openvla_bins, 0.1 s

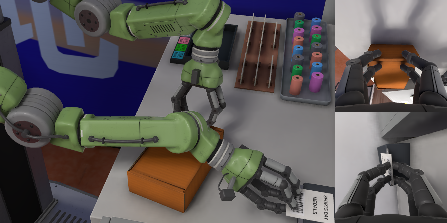R 245 173 932, 85 53 0, -38 60 70, 0, tips 18 -7 146, 18 5 145, -18 6 145, -18 -7 147. L 69 17 1130, -9 91 40, 89 26 -38, 44, tips 18 30 147, 18 -30 147, -18 -30 147, -18 30 147. Base. Camera 805, -1 -77 -63

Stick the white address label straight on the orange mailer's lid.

128 126 127 128 128 128 0 128 129 128 128 127 128 128 127 128 128 129 127 128 128 128 128 128 128 89 128 128 128 128 128 128 128 128 128 128 128 128 128 128 128
